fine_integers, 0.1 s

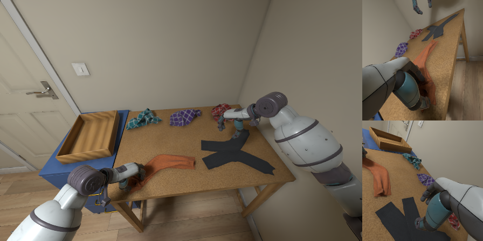R 634 -303 994, 0 0 -100, 82 57 0, 55, tips 21 20 153, 30 96 155, 6 96 154. L 495 189 829, 5 -5 -100, -71 71 -7, 54, tips 21 -21 153, 30 -95 155, 6 -95 155. Base. Head -6 41. Camera 166 -8 1506, 75 -8 -66, -10 -99 0
63449,-30265,99422,14563,27809,-46,5527,2113,2028,15291,3017,9584,15457,585,9606,15447,49528,18884,82938,-11910,28726,-984,5368,2132,-2088,15333,2997,-9497,15481,588,-9495,15459,0,0,0,-1009,7203

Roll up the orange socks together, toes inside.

63445,-30251,99406,14575,27803,-50,5562,2131,2004,15292,3014,9545,15458,588,9553,15441,49530,18884,82787,-11909,28722,-979,5392,2145,-2030,15326,2972,-9538,15479,582,-9554,15464,1,13,0,-1017,7204
